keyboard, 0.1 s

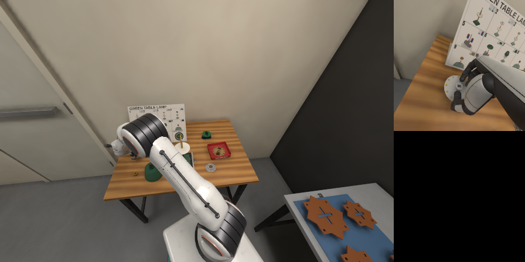R -429 777 598, -15 99 5, 17 -3 99, 20, tips 24 37 154, 24 96 156, 9 62 105, -14 57 94, -30 56 84. Camera 797, 0 68 73, 100 0 0

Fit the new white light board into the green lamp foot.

> x3 thumb 0 2 0 index 0 -3 0
